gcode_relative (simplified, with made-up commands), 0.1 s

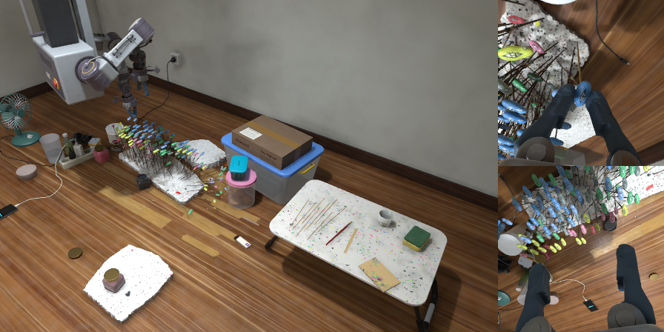R 311 -5 492, 0 0 -100, 0 -100 0, 72. L 342 260 231, 11 -10 -99, 87 49 4, 13. Base. Camera -386 -1649 1306, 52 61 -60, 77 -64 2

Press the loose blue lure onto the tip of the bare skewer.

T2 G91 G1 X-0.3 Y-0.9 Z-2.1 A0.0 B0.0 C0.0 S10.3
